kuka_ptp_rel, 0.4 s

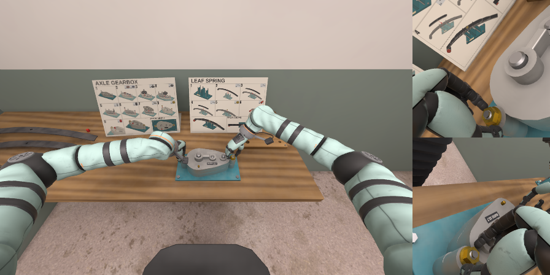R joints 62 42 -55 78 131 -91 -46, 488 -114 87, 0 0 -100, -36 93 0, 14, tips 12 21 104, 13 57 105, 6 36 61. L joints 62 50 -68 113 61 -82 92, 486 105 86, -2 -1 -100, -97 22 2, 14, tips 13 -21 104, 13 -58 106, 6 -36 62. Torso joints 281. Base. Head 0 41. Camera 123 0 589, 69 0 -73, 0 -100 0

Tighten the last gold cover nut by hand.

R: PTP_REL {A1 0.91, A2 -1.18, A3 -0.29, A4 -2.12, A5 2.23, A6 -3.82, A7 -3.20}
R: GRIP(13.8)
L: PTP_REL {A1 -0.04, A2 -1.28, A3 -0.07, A4 0.25, A5 -0.32, A6 -4.98, A7 6.98}
L: GRIP(13.6)
